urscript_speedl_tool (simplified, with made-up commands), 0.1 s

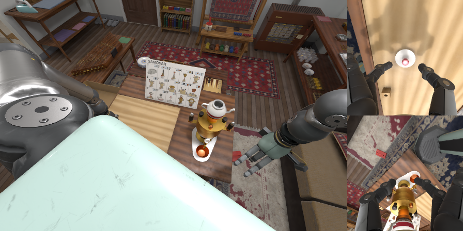R 327 533 157, -1 100 0, -82 -1 -57, 40, tips 0 -30 145, 23 103 129, 0 28 147, -23 102 129. L -393 818 424, 1 100 0, 27 0 96, 58, tips 0 39 145, 23 -103 129, 0 -36 147, -23 -102 129. Base. Head 35 58. Camera 875, 0 85 53, 100 0 0

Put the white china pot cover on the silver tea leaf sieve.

right: speedl(in_tool([-0.001, -0.004, 0.001, 0.00, 0.00, 0.00]), a=5)
right: rq_move(172)
right: set_thumb([0.000, 0.000, 0.000])
right: set_index([0.000, 0.000, 0.000])
right: set_middle([0.000, 0.000, 0.000])
right: set_ring([0.000, 0.000, 0.000])
left: speedl(in_tool([0.001, 0.002, 0.048, 0.00, 0.00, 0.00]), a=5)
left: rq_move(157)
left: set_thumb([0.000, -0.011, 0.000])
left: set_index([0.000, 0.000, 0.000])
left: set_middle([0.000, 0.012, 0.000])
left: set_ring([0.000, 0.000, 0.000])
set_base([0.000, 0.000, 0.00])
set_head([0.00, 0.00])
